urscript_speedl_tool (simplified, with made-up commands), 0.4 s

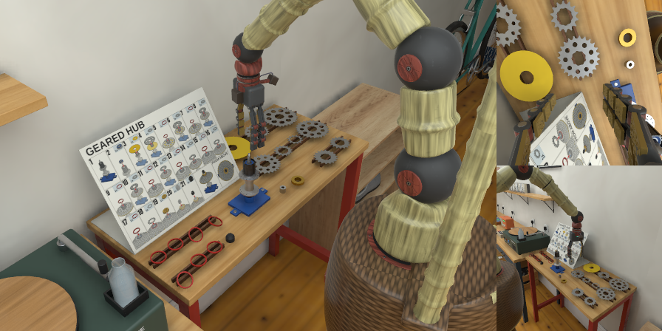R -2 780 1181, 0 100 -1, 53 -1 -84, 77. Base. Camera 919, 0 60 80, 100 1 0

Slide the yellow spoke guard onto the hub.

speedl(in_tool([0.078, -0.202, 0.113, 0.00, 0.00, -0.20]), a=5)
rq_move(29)
set_base([0.000, 0.000, 0.000])
